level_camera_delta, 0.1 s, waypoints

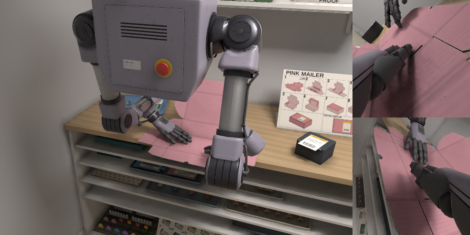R 190 733 1049, -9 98 16, -51 -19 84, 16, tips 56 103 74, 30 141 100, 5 129 122, -20 144 98, -44 120 88. L -27 767 1268, 18 98 4, -89 14 43, 35, tips 55 -104 74, 31 -149 89, 5 -160 94, -20 -147 94, -44 -120 88. Base. Camera 1593, 0 44 90, 100 -1 0

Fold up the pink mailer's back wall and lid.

R495500441496499498508t500500500i500502498m500517487r500500500l499502497 L497508497502500506485t500500500i499511513m500512514r500504505l499498497 B499501500
